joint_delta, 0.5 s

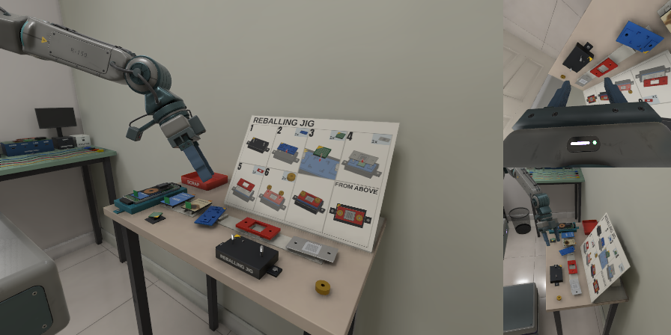R joints -69 67 -86 133 68 41 -10, 453 -72 966, 17 -48 -86, 75 63 -21, 65. Torso joints 564. Base. Camera 104 -419 1118, 80 53 -28, 56 -83 0

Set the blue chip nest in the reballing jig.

R546486530485633559781500 B500500500
